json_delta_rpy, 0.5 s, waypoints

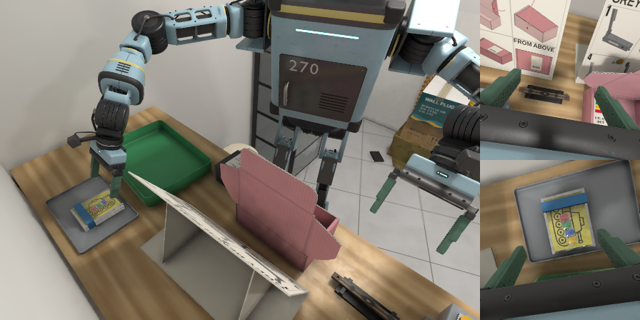R 607 -481 109, 39 -15 -91, -35 -94 0, 106. L 571 262 270, 65 -27 -71, -38 -92 0, 110. Base. Camera 971 96 704, -69 -29 -67, -39 92 0

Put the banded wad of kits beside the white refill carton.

{"right": {"position": {"x": 25.5, "y": -30.4, "z": -17.8}, "rotation": {"roll": -0.2, "pitch": -0.2, "yaw": 0.0}}, "left": {"position": {"x": 0.1, "y": 0.1, "z": -0.2}}}
